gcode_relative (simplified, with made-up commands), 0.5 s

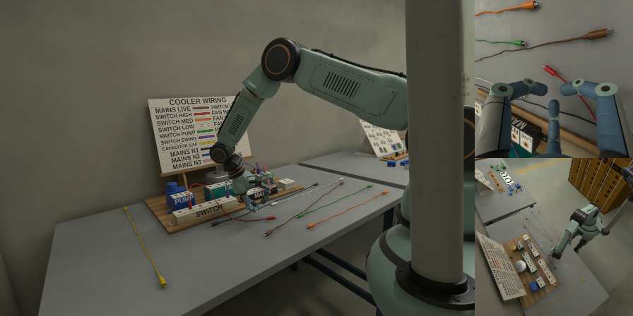R 476 63 856, -21 -43 -88, 39 79 -48, 23, tips 0 -20 133, 17 9 132, -17 10 133. Base. Camera -175 567 1227, 82 -53 -22, -55 -83 -6

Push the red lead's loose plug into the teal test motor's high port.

G91 G1 X-18.6 Y-21.2 Z-40.7 A-0.1 B0.0 C2.4 S22.8
